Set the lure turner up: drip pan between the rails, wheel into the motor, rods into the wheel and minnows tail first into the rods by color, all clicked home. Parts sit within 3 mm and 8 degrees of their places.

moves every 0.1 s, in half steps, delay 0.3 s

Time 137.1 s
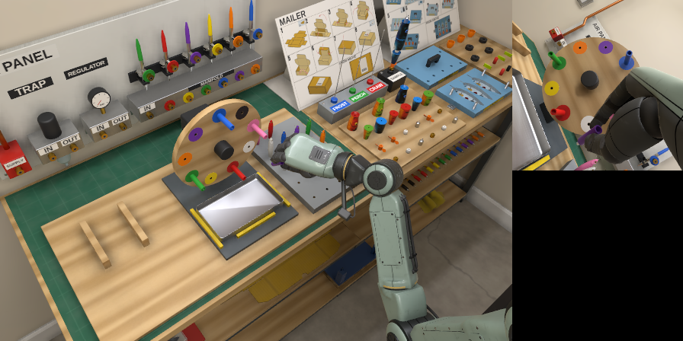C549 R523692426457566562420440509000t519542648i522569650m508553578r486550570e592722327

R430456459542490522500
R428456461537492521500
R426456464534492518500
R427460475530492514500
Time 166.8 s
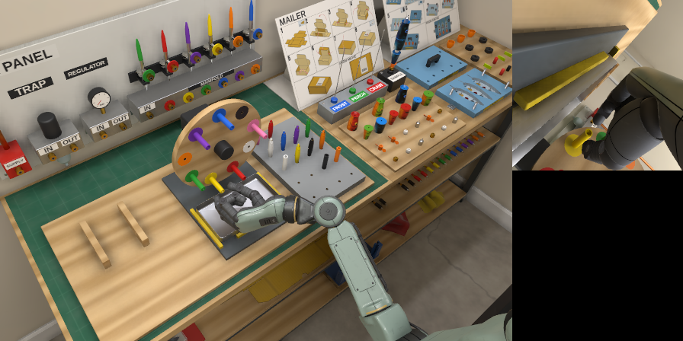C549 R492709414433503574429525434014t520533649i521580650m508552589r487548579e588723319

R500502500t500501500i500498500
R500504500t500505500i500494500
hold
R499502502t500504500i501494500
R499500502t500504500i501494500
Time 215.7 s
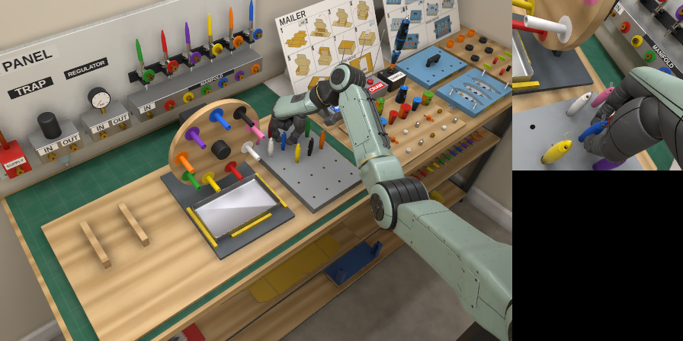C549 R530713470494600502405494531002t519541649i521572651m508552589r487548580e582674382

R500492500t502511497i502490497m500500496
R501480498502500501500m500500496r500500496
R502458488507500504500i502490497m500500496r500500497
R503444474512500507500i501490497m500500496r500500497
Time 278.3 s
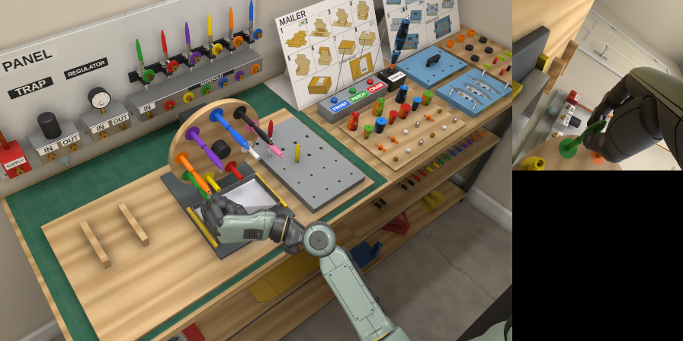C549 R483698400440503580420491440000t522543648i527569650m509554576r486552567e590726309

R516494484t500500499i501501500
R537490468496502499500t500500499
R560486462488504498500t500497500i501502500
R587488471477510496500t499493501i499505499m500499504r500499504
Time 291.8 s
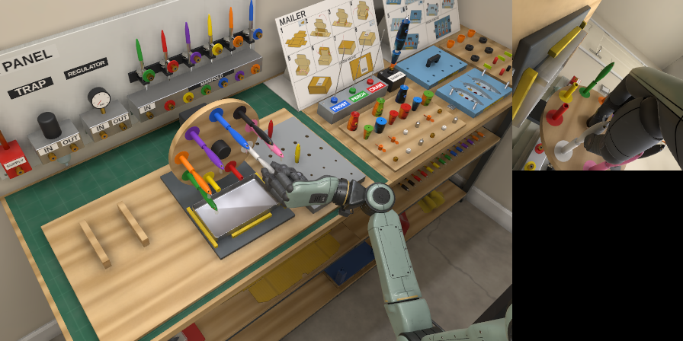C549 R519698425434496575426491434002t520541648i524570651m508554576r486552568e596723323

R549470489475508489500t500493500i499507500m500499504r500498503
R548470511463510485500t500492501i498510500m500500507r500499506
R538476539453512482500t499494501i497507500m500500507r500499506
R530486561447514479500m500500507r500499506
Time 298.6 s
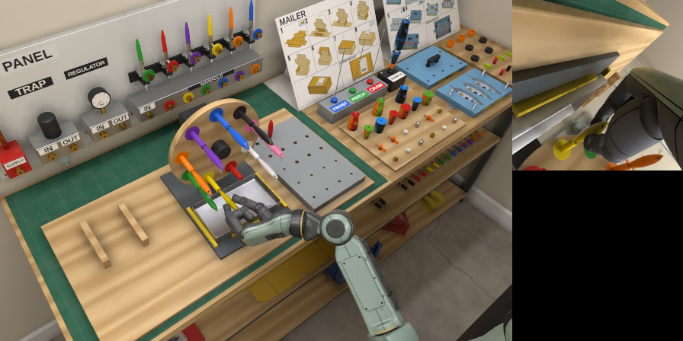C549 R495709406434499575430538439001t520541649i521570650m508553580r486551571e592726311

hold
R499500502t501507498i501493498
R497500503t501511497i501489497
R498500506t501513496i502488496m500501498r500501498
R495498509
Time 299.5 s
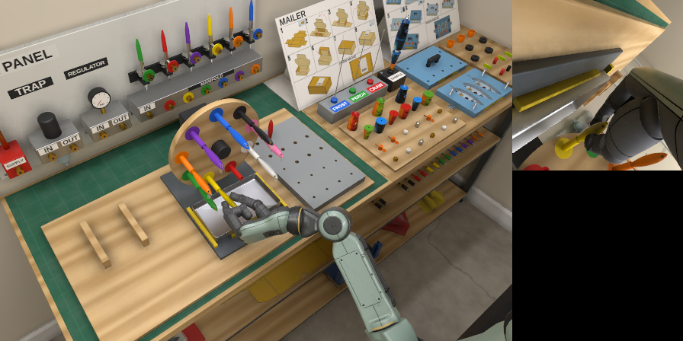C549 R494709408434499575430538439000t520542648i522570650m508554577r486551568e591725313

R499502504t502516495i503481493
R503502497t502518494i503479492
R505504494t502519493i504478491
R506504490
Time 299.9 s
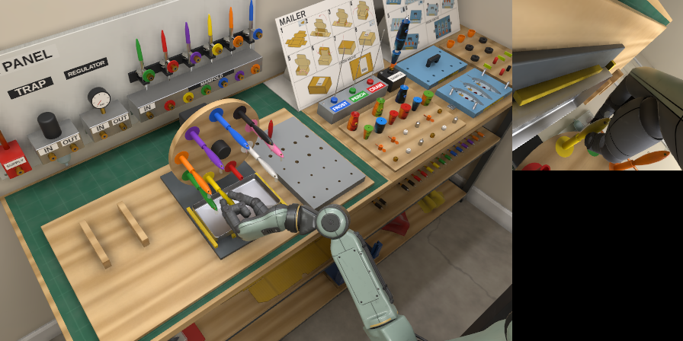C549 R493708409434499575430537439000t520544648i522570650m508554576r486552568e590725315

R507502488
hold
R508502491
hold
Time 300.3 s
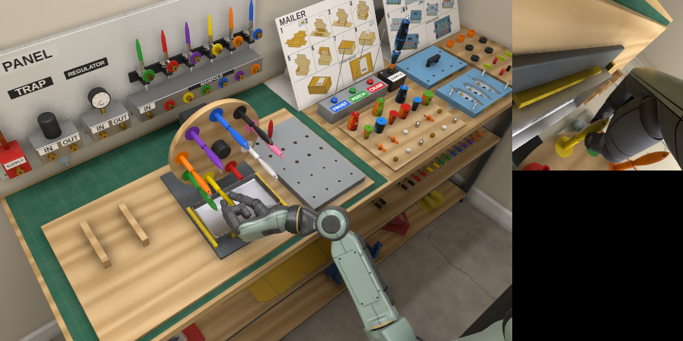C549 R493708409435499576430538440000t520544648i521570650m508554576r486552568e591725314

Rt502515495i503483494
R504500495t501505498i501494498
R501498498t500499500i500501500
R505496494
R514494483t500499500
R531482469494504501500t500499500i500500499
R552468463486510501500t500497500i500502499
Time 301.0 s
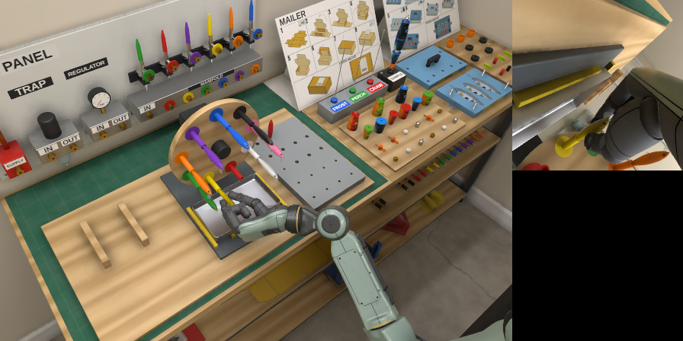C549 R493708409434499575430538439001t520543648i521571650m508554576r486552568e590725314

R573452475472518503500t500493500i499506499m500499503r500499503
R588442498461526504500t500491500i499509500m500498505r500499506
R594440524454532506500m500499509r500499506
R597442547451534506500t499496501i499503501r500499506
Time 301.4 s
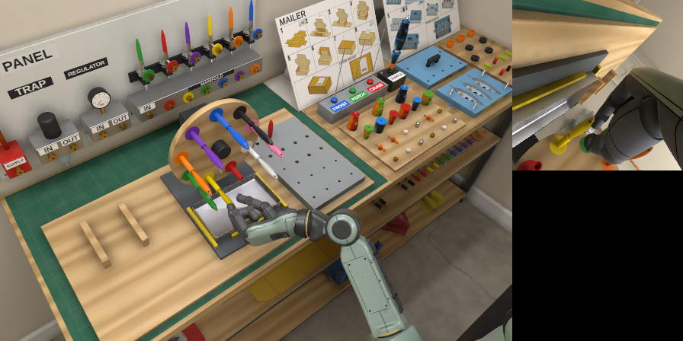C549 R500704403437503578428534440003t520541648i521572650m508554576r486552568e594726309

R591454568455532504500m500501505r500498505
R580470588461528504500i500499500r500498505
R558490608469522503500m499500503
R535506620475518502500
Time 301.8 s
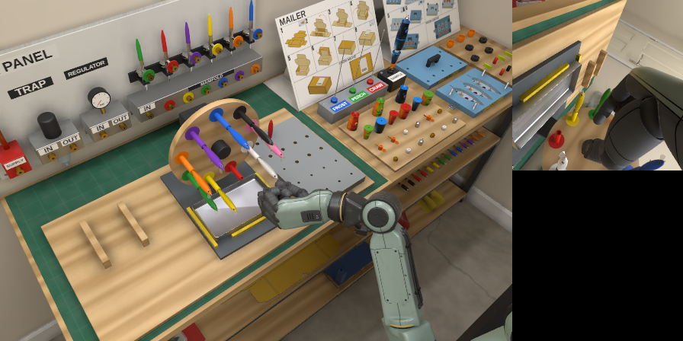C549 R521693407454528584415513449015t520532648i520581650m508552585r486550575e594725315

R510518623472520503500m500500502
R488522620466524503500
R475518614461530504500m500500501
R470512605455534504500
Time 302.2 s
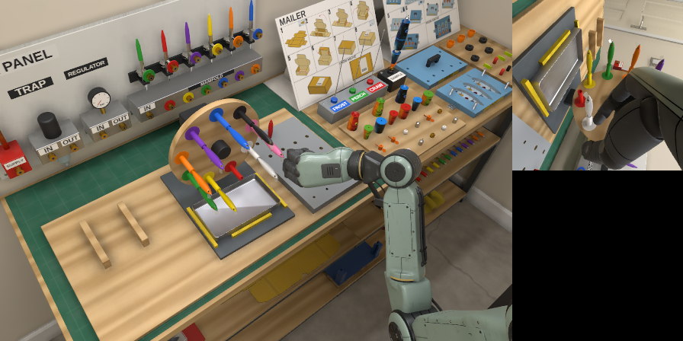C549 R535691429467548581407499463016t519532649i520581650m508552588r486548580e593718336

R468506591451534506500
R470502579451536506500
R472500568454534506500
R474500559458530504500
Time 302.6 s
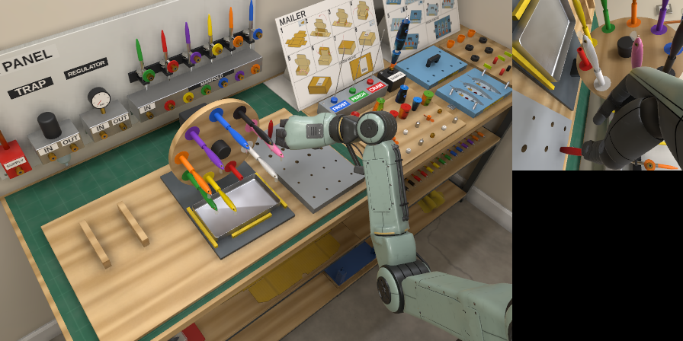C549 R531696454482571568402489485016t519532649i520581650m508552589r486548580e587706356

R479502553462528505500
R482506547466524506500
R484506541471522504500
R484506538472520503500
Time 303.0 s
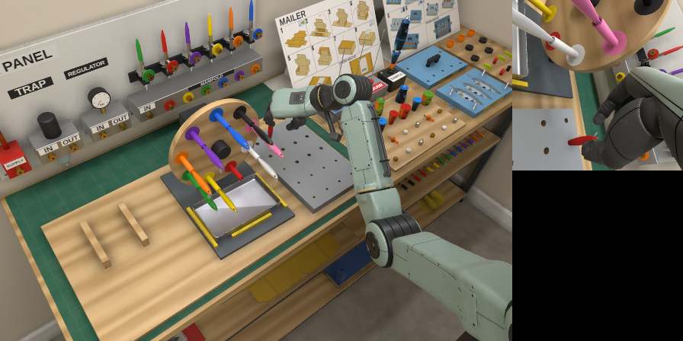C549 R526698468493591541402485515016t519532649i520581650m508552589r486548580e581689372

R484512531475518502500
R488516527479516503500
R489516522482514503500
R492514516489510501500
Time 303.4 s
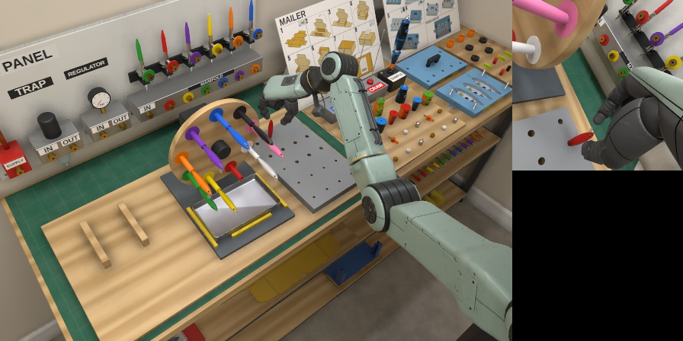C549 R523700477495598518407489535016t519532649i520581650m508552589r486548580e577672382

R495514509494504501500
R497508503499502502500
hold
R498502499
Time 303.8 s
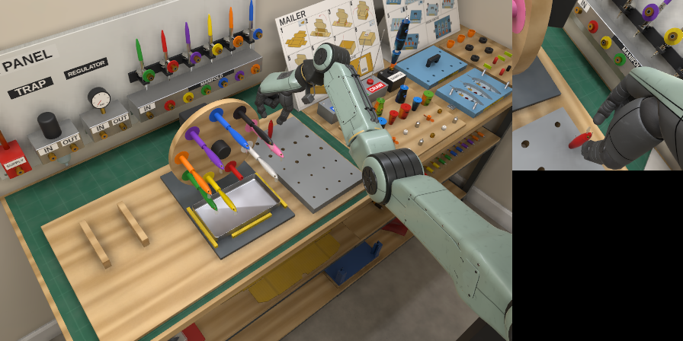C549 R521703482495600504411494546016t519532649i520581650m508552589r486548580e576658388

hold
R500504500t500503499i500499500
R501522498t500507499i500496500
R503540497t500506500
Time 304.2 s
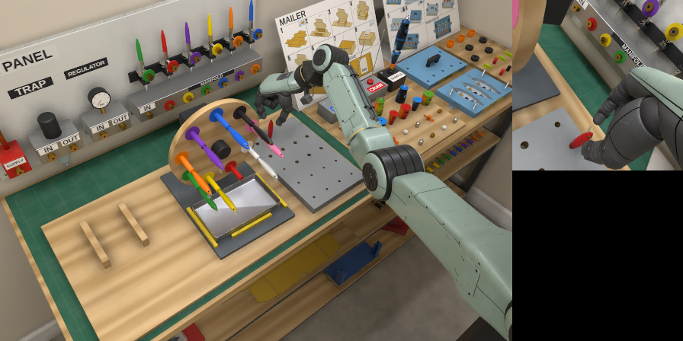C549 R521704482495600503412494547016t519532649i520581650m508552589r486548580e576658388

R503542497i500495500
R501534498t500503500i501495500
R500520500t500504500i501495500
Rt500505500i501495500
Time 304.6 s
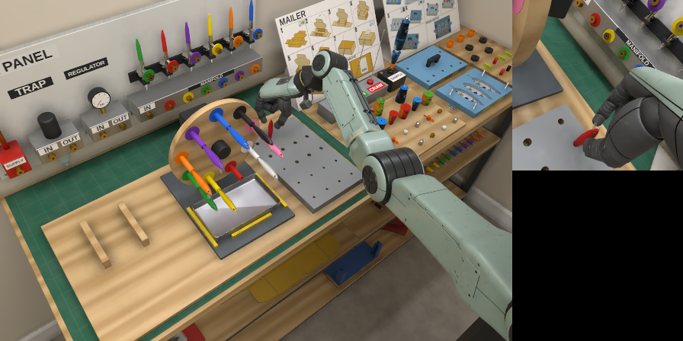C549 R521709482495600503412494546009t519537648i520578650m508552589r486548580e576659388

Rt500504500i500495500
Ri500497500
Rt500504499i500497499
Rt501508497i501493497m500500497r500501497
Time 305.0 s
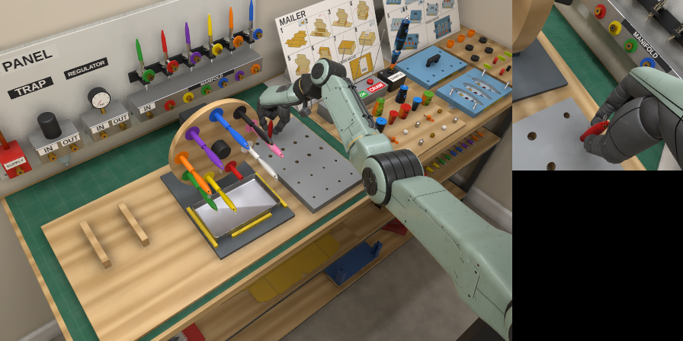C549 R521714482495600503412494546002t520541649i522572650m508552589r486548580e576660387

R501492498t501511496i501491496m500500496r500500496
R501482496502498501500t501510497
R505474488507496501500i501491497m500500496r500500497
R508468481510494501500m500500496r500500497
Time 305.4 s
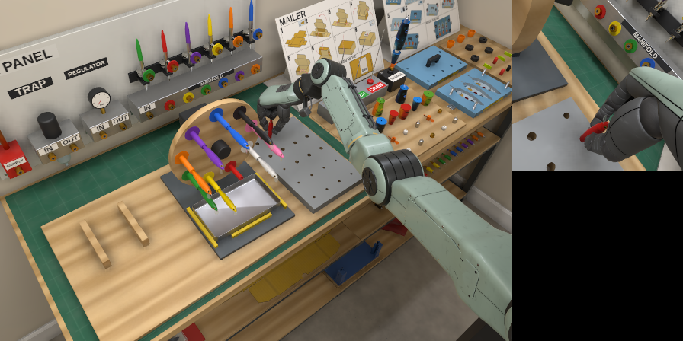C549 R521714482495600503412494546000t519543649i521570650m508552589r486549579e576660387

R513470472513492497500m500500496r500500497
R515478466515490497500m500500496r500501497
R515484463517488498500t502510497m500500496r500501497
R516486462520488498500
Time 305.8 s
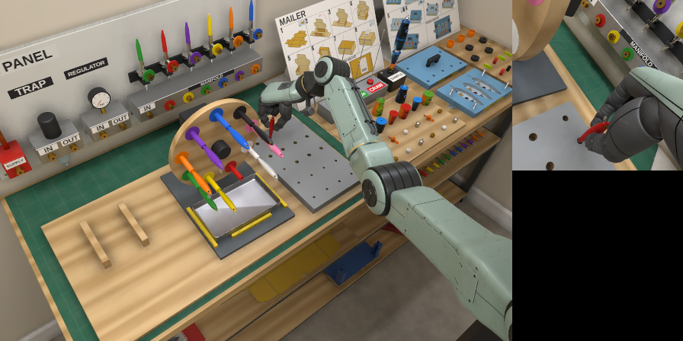C549 R522708479494600508410491544000t519543648i521570649m508553583r486549574e577667384

R522488455523486498500m500500497r500501497
R522490448524484496500
R525490445525482498500m500501498r500501498
R526494438528480497500
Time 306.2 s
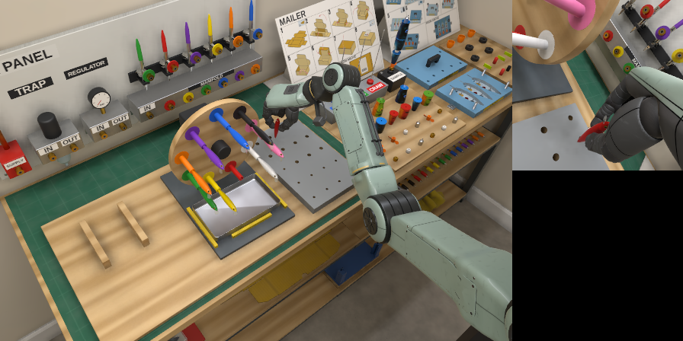C549 R525704472494598521407487535000t519543648i521570649m508553579r486549571e579682377

R528494429534478497500
R528496422537476497500
R528498414539474496500
R526500407541474495500
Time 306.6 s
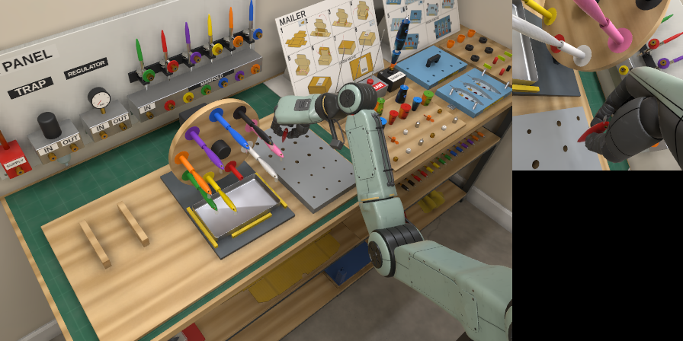C549 R530701461492591540403483519000t519543648i521570649m508554576r486551568e584697365

R518504403544472495500
R508510400545470496500
R494516401545470496500
R479522407548470496500
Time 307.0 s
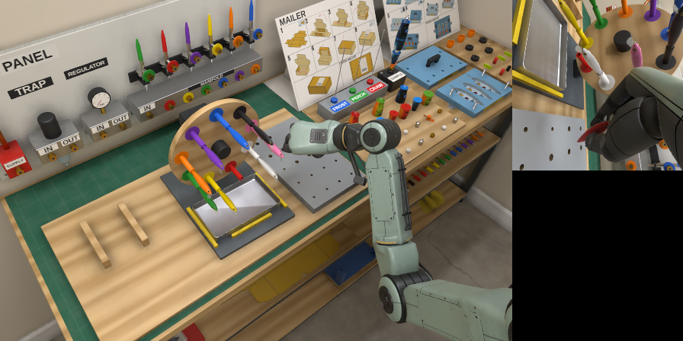C549 R536700443484575564402483495000t519543648i521570649m508554576r486551568e590712346

R460528420551468495500
R447530435551468495500
R441530456548468496500
R437532473547470497500
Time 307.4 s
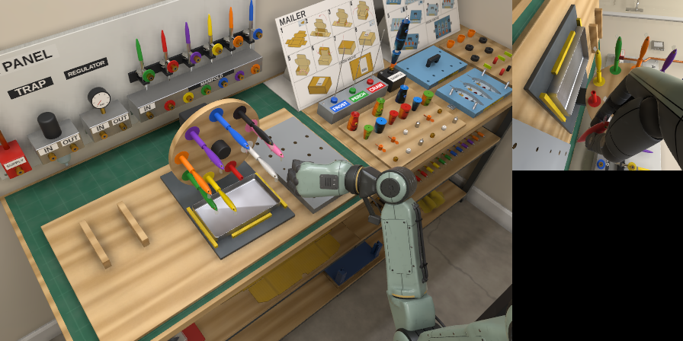C549 R535702422470549581405493469000t519543648i521570649m508554576r486551568e595724321

R435528487544472497500t503510497i501491498r500501499
R439522501537476497500
R451514511525484498500
R470508514511492499500
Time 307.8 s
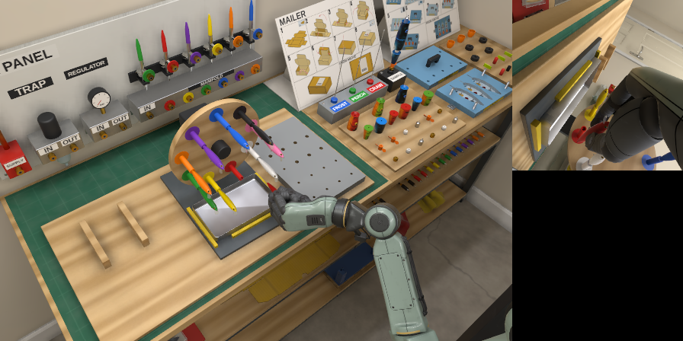C549 R521707412451519585415511448000t519543648i521570649m508554576r486551568e598727307

R485502508506496499500
hold
R500500500
hold
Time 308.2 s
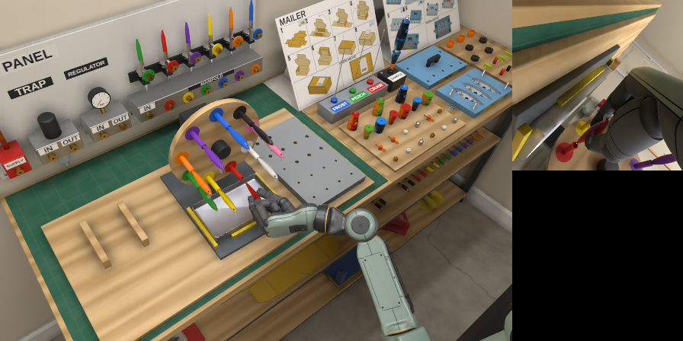C549 R510710413441503581422524442000t519543648i521570650m508554576r486552567e596726309

hold
R500498503498498499500
R501496508497496497500
R499496510497494497500
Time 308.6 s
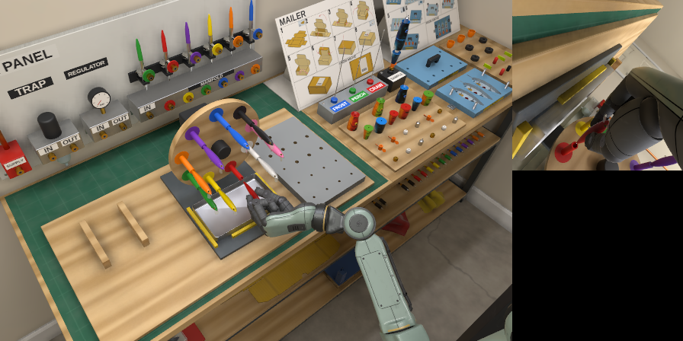C549 R509710413440502580423524442000t519543648i521570650m508554576r486552567e596726310

R499498510
R498500509
R496498507
R495498509
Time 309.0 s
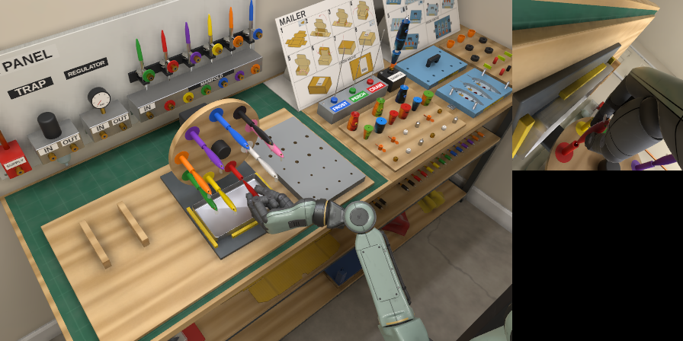C549 R509709415438504578425524439000t519543648i521570650m508554576r486552567e595725313

R495500509
R495500506
hold
hold
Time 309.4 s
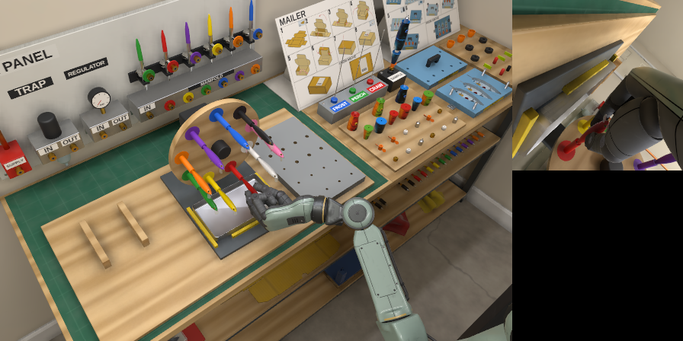C549 R508709417438504578425525439000t519543648i521570650m508554576r486552567e594725315

R501500498
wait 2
R499500502t503515495i503485494r500500501
R499498504t504520493i504479492
R498498506t504521493
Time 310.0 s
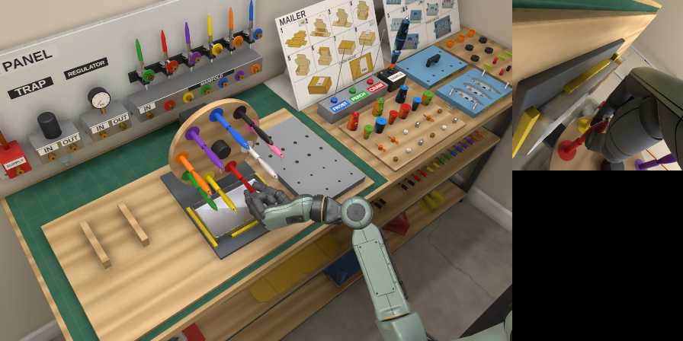C549 R508709417438504578425525439000t519543648i521570650m508554576r486552567e594725316

R495500509i503480492
R490500518
R485498524
R486500523500500500500t502521492
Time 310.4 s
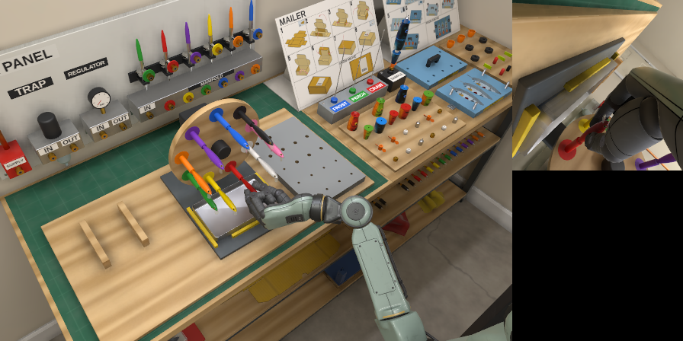C549 R508709418438504578425524439000t520544648i523569650m508554576r486552568e593725316

hold
R492500516
R495500509
R497500503
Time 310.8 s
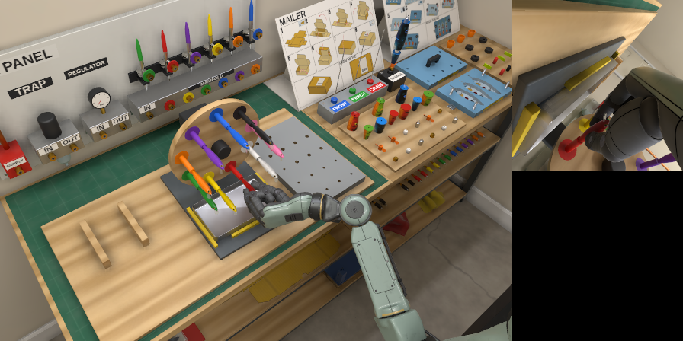C549 R507709418437504578425524438000t519545648i523570650m508554576r486552568e593724317

R498500499
R498498499
R500498500
hold
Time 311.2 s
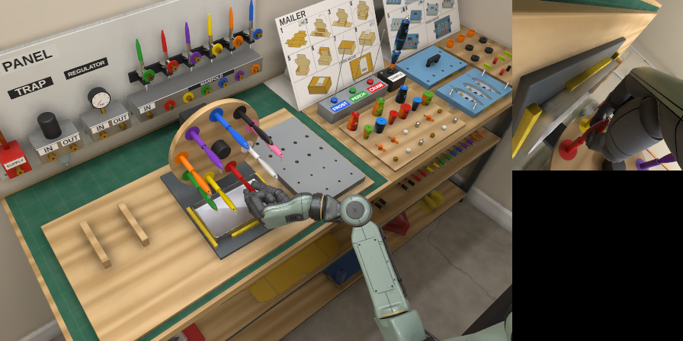C549 R508709418437504578425524438000t519545648i523570650m508554576r486552568e593725317

hold
R500500500t502515495i502484494
Rt501505498i501494498
R504500495t500499500i500501500
R510500488
R522498471
R532492459t500499500i500500499
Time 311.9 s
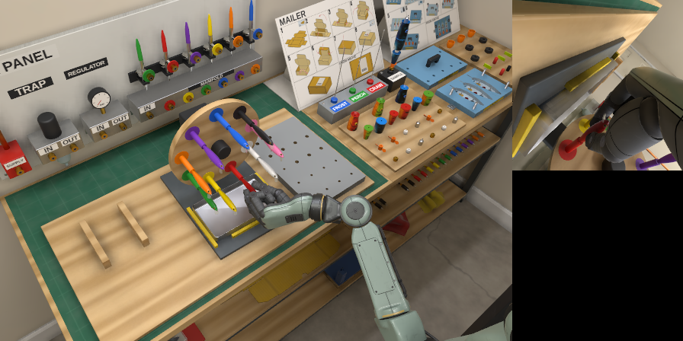C549 R508709418437504578425524438000t519543648i523571650m508554576r486552568e593725316

R537478453t500497500i500502500
R534466453t500492500i499507500m500499504r500499503
R530452458t500489500i498510500m500498508r500499506
R529442462t500488500i497511500m500498509r500499506
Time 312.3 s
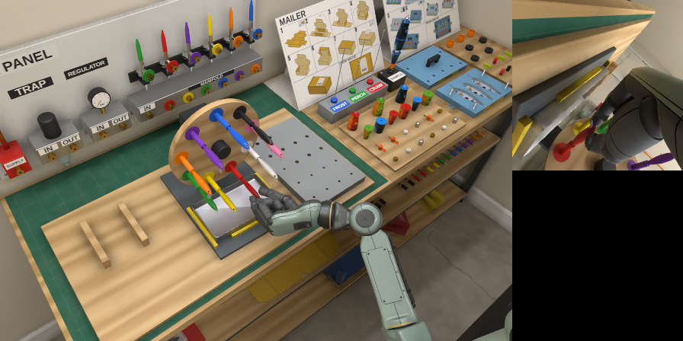C549 R513708411437504578425524438001t519542648i523572650m508554576r486552568e596726311

R525444466t500488500i498511500m500500507r500499506
R520450473t501490500i499509500m500501504r500498505
R514464483i500505500m500500503r500498504
R508480491m500500503r500499503
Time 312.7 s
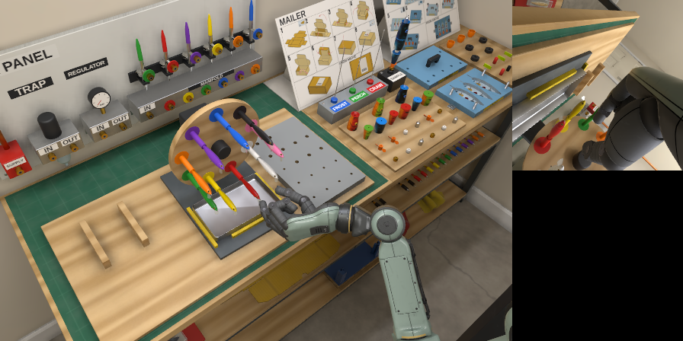C549 R520697402438504578425525439019t519530648i520584650m508551585r486550574e598727305

R504492495
hold
hold
hold
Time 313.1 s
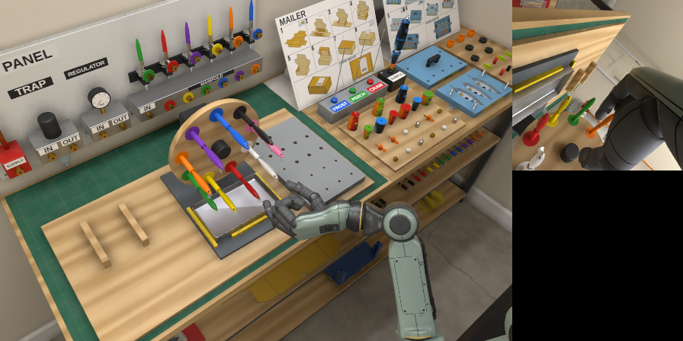C549 R523690398437504578425524439030t520522648i520591650m508552589r486548579e598727306

hold
hold
hold
hold
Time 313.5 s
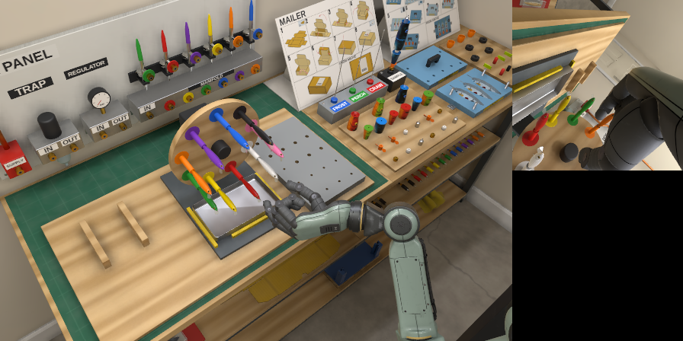C549 R523690398437504578425524438030t520522648i520591650m508552590r486548580e598727305

hold
hold
hold
hold
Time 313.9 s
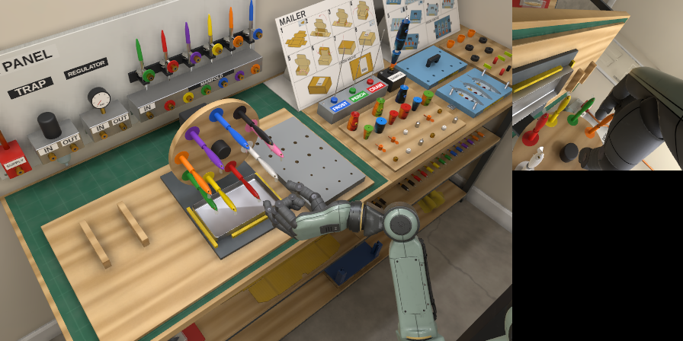C549 R523690398437504578425524438030t520522648i520591650m508552590r486548580e598727305

done
